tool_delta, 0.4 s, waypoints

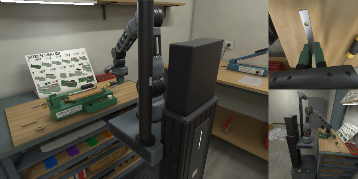R -100 375 1016, -1 100 1, -80 -1 60, 12. Base. Camera 467, -1 39 92, 100 2 0

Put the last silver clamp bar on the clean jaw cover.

R569535453501501508495 B500500500
